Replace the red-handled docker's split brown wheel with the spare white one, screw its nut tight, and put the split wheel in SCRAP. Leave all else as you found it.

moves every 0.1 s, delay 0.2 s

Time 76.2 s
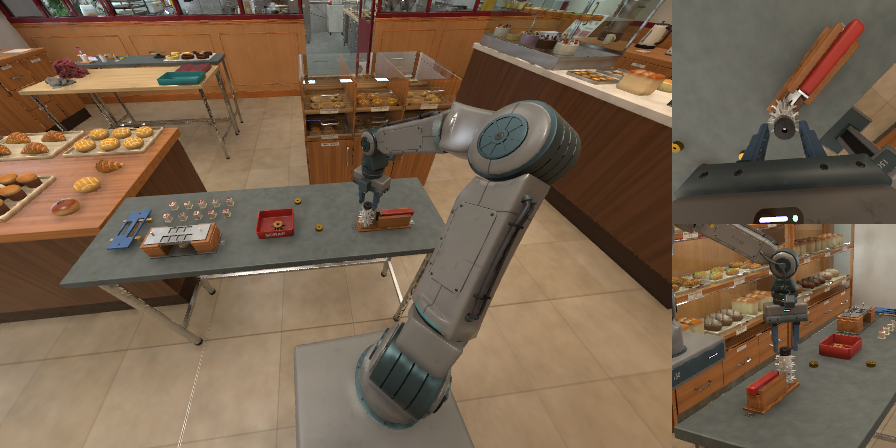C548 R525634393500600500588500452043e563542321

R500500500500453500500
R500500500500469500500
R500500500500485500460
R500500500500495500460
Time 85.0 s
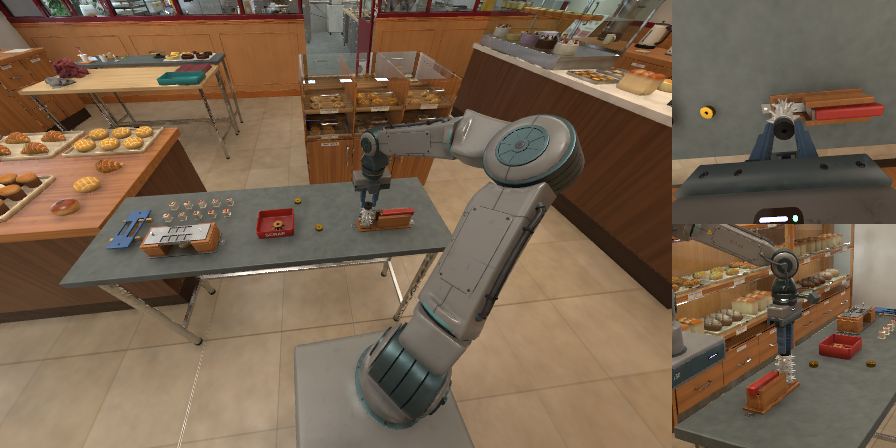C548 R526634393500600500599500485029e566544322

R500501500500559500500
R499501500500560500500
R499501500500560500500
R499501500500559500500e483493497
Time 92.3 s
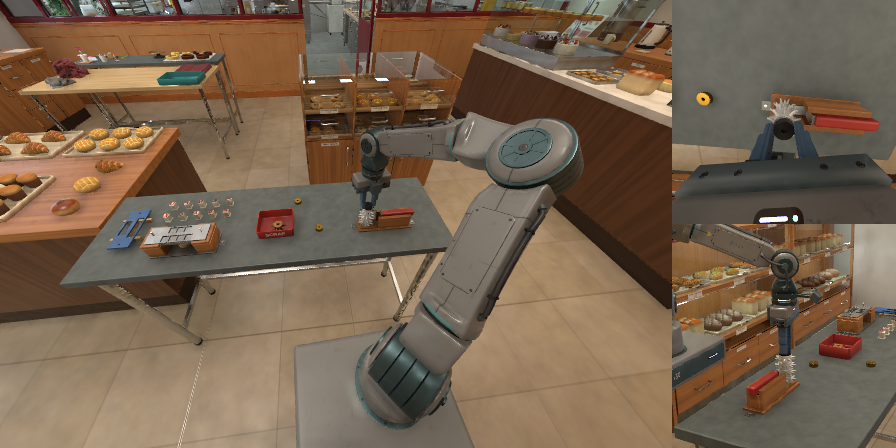C548 R525634393500600500595500530029e570547323

R500500500500541500500
R499500500500552500500
R499501500500557500500
R499501500500558500500
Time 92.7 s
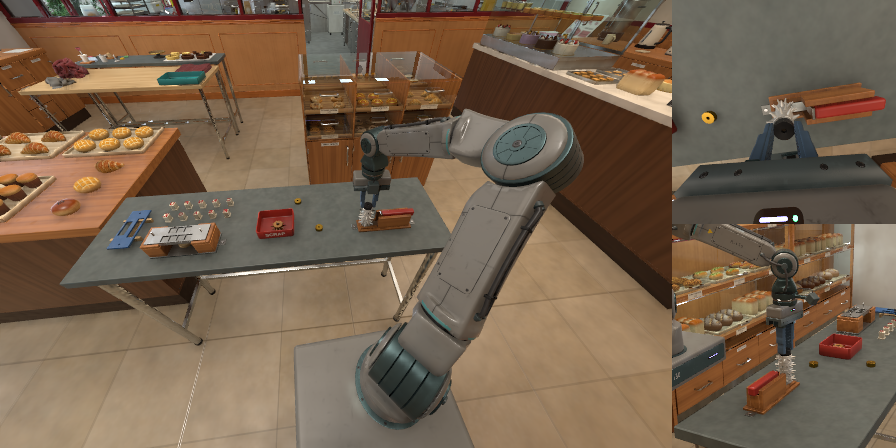C548 R525634393500600500597500476029e564543321

R499501500500558500500e482491496
R499501500500558500500
R499501500500558500500
R499501500500558500500
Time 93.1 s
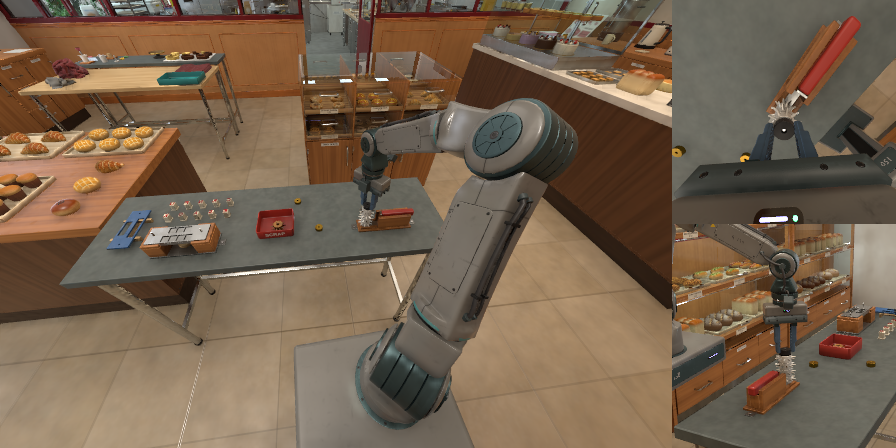C548 R526634393500600500547500412029e556538320

R499501500500558500500
R499501500500558500500
R499501500500558499500
R499502501500558499500e487497499
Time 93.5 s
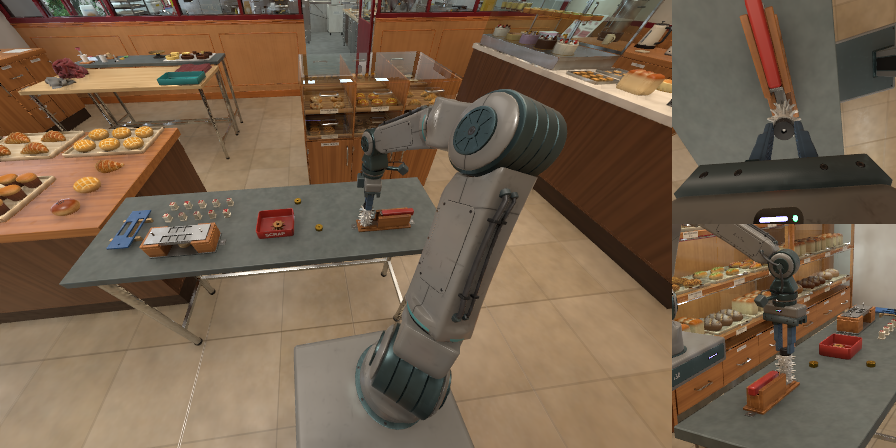C548 R526634393500600500476500403029e548535318

R499502501500558499500
R499502501500558500500
R499502501501558499500
R499502500501558499500
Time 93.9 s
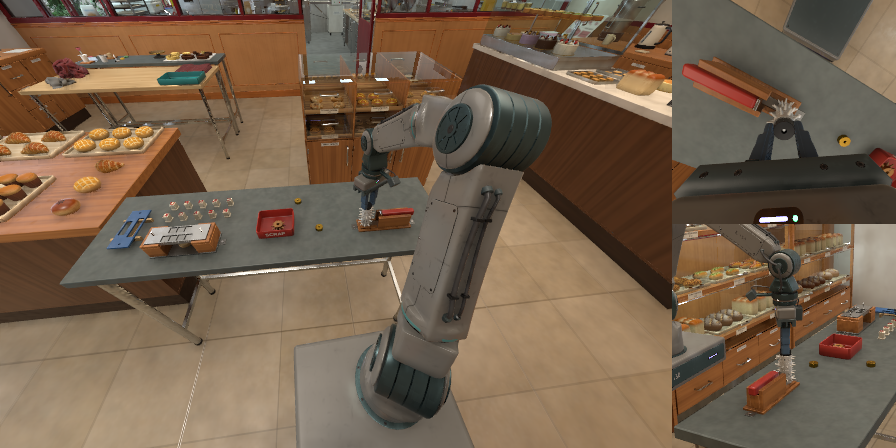C548 R525634393500600499412500453029e542534318

R500502500500558500500
R500502500500558500500
R500502500500558499500
R500502500500558500500
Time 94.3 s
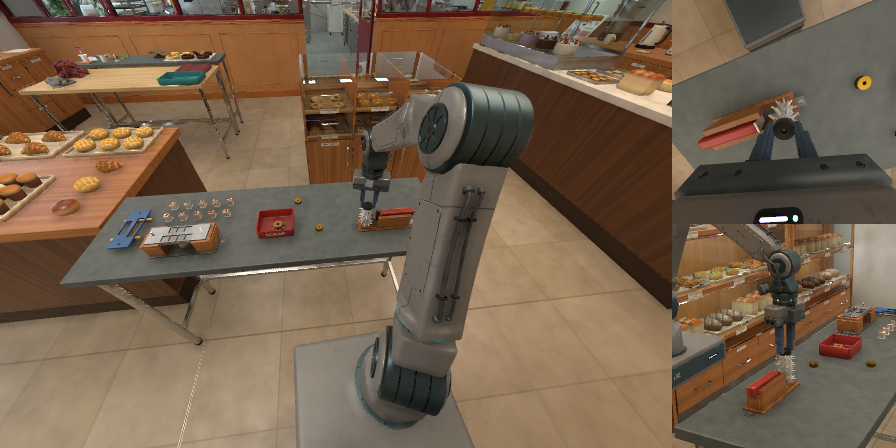C548 R525634393500600500410500544029e537533317

R500502500500558500500e492500501
R501502500500558500500
R501502500500557500500
R501503500499554500500
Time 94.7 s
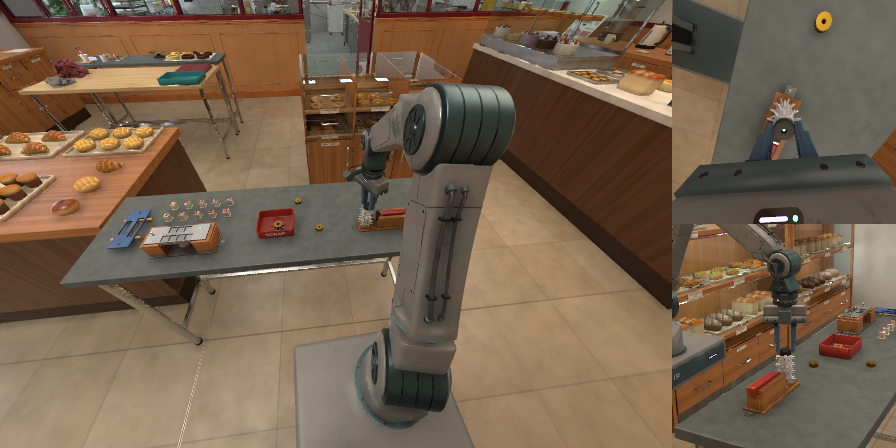C548 R525634393500600501473499596029e532533317

R500502500499542500500
R500503499499528499500
R501503499499514500500
R501502499499505500500
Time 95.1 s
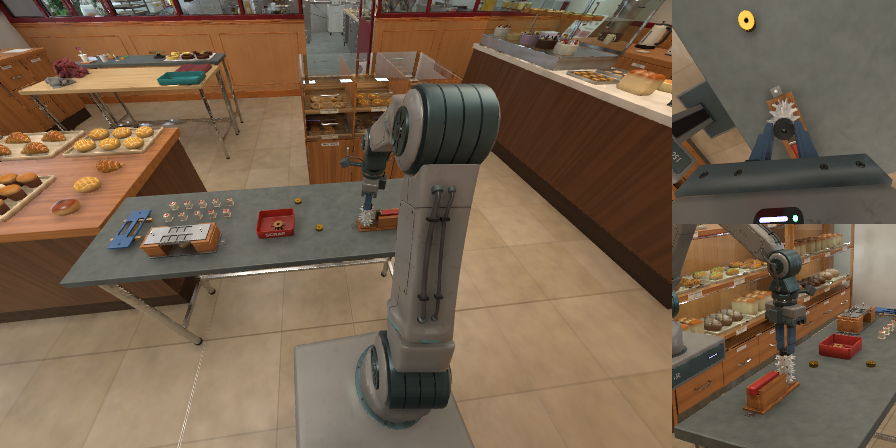C548 R525634394500600501530499595029e529533317

hold
hold
R501502499499509500500
R501502499499519500500
